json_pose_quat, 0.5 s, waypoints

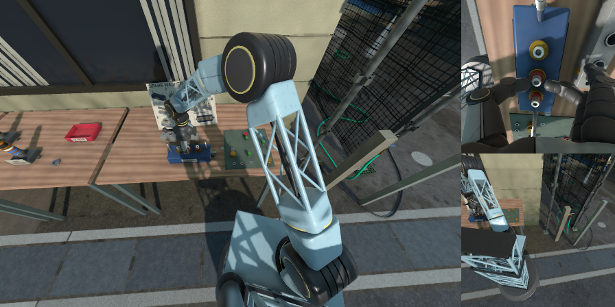R 484 587 918, -5 4 -100, 96 29 -3, 25, tips 0 -27 158, 30 95 176, 0 21 159, -30 107 171. Base. Camera 10 221 1626, 56 13 -82, 23 -97 0
{"arm": {"position": [0.484, 0.587, 0.918], "rotation": [0.032, -0.595, -0.803, -0.003], "gripper": 0.025, "thumb": [0.000, -0.027, 0.158], "index": [0.030, 0.095, 0.176], "middle": [0.000, 0.021, 0.159], "ring": [-0.030, 0.107, 0.171]}, "base": [0.000, 0.000, 0.000]}

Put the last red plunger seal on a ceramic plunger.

{"arm": {"position": [0.540, 0.522, 0.975], "rotation": [0.027, -0.652, -0.758, -0.004], "gripper": 0.031, "thumb": [0.000, -0.029, 0.158], "index": [0.030, 0.123, 0.158], "middle": [0.000, 0.026, 0.160], "ring": [-0.030, 0.121, 0.160]}}
